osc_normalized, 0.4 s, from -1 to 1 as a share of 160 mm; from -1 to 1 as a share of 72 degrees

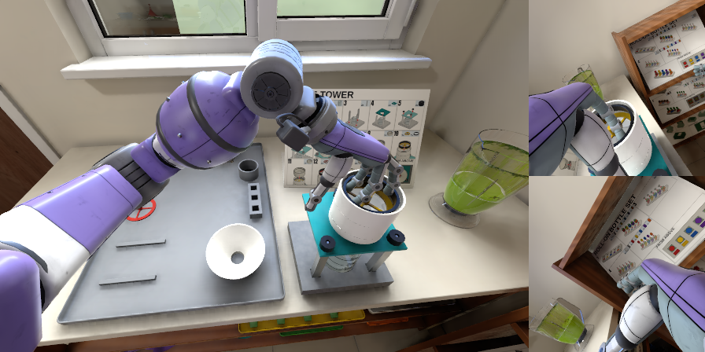R 264 -315 94, 98 21 0, 21 -98 0, 96, tips 15 -12 123, 21 106 124, 4 106 125, -13 107 122. L 432 -9 243, -7 -20 -98, -51 85 -14, 88, tips 16 25 117, 21 -48 121, 6 -108 125, -12 -50 117. Base. Head 24 43. Camera 173 34 500, 66 30 -69, 41 -91 0

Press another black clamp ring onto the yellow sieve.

[0.000, 0.000, 0.000, 0.000, 0.000, 0.000, -1.00, 0.000, 0.000, 0.000, 0.000, 0.000, 0.000, 0.000, 0.000, 0.000, 0.000, 0.000, 0.000, 0.000, 0.000, -0.053, 0.000, 0.000, 0.000, -0.86, 0.000, 0.000, 0.000, 0.000, 0.000, 0.000, -0.030, -0.002, -0.005, 0.000, 0.000, 0.000, 0.000, 0.000, 0.000, 0.000, 0.000]
